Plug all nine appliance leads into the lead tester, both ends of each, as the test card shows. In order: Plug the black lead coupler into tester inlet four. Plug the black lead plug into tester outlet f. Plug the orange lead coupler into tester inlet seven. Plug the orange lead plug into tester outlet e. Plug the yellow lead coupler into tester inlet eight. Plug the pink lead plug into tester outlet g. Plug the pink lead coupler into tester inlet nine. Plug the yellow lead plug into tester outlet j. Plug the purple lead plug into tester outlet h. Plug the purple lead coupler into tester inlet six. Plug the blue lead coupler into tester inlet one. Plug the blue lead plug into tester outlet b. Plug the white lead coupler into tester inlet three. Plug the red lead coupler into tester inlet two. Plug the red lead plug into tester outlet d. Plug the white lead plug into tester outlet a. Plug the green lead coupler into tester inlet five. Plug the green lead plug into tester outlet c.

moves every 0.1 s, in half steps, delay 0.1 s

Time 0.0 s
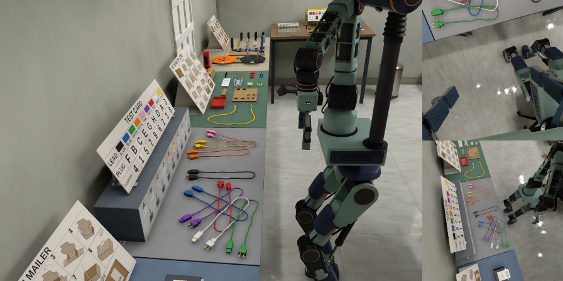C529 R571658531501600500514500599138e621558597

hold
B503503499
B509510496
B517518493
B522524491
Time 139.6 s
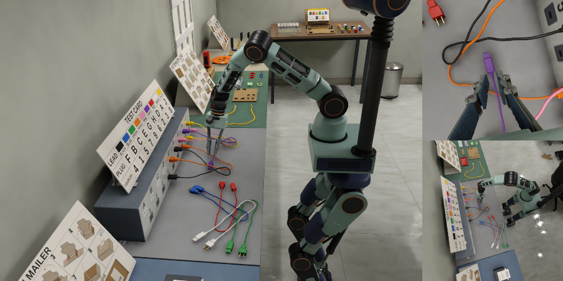C529 R488724631483596477404489524020e538594598

R496500495478500493500
R500500496
hold
hold
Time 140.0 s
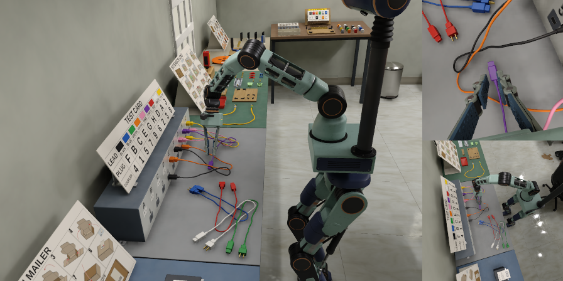C529 R487724630491590458403501525020e534603606

R496524491506498500509
R495546481513496499500
R495556481511496500500
R496548491506498500500
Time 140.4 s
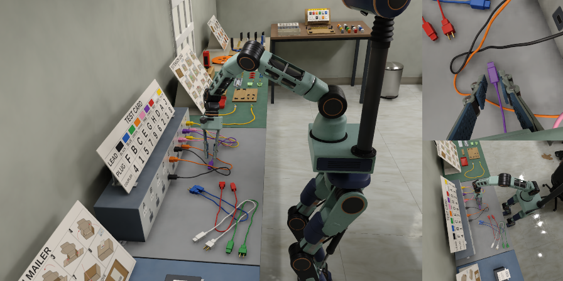C529 R487729628491592462403501524029e532604604

R499530498
hold
hold
hold
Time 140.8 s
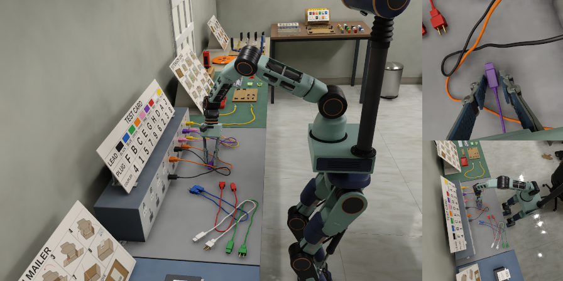C529 R486736626492593465403500523029e530608603

R500500500500500500471
hold
hold
hold
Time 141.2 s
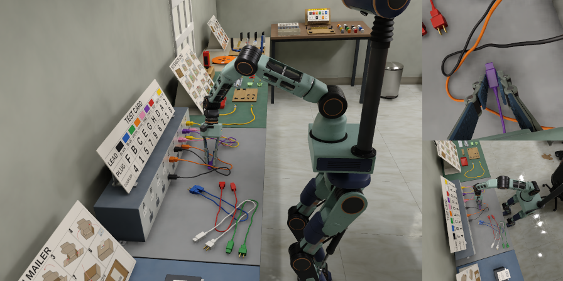C529 R486736626492593465403500523021e530608603

hold
hold
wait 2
R501474502500504500500
R500446506500510500500
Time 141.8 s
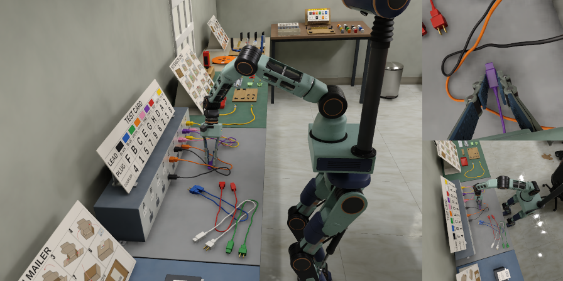C529 R486735626492593465403500523020e530608603

R498438507498532501500
R495448508494554502500
R488456509494564502500
R482462513494566502500
